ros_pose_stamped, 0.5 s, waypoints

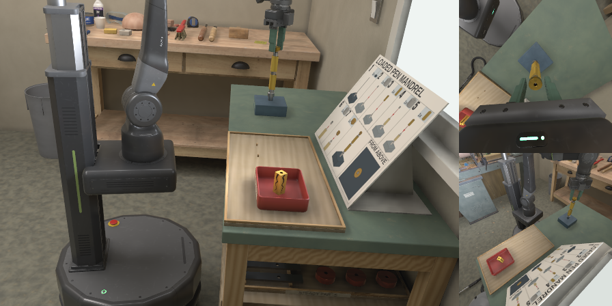R 506 24 1067, 0 0 -100, 73 68 0, 37. Camera 109 -1314 1346, 17 88 -44, 98 -16 6
pose: {position: {x: 0.5060, y: 0.0241, z: 1.0665}, orientation: {x: 0.400, y: 0.916, z: -0.001, w: 0.000}}
gripper: {position: 0.0373}

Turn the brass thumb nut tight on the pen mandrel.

pose: {position: {x: 0.5066, y: 0.0238, z: 1.0668}, orientation: {x: 0.014, y: 1.000, z: -0.001, w: 0.000}}
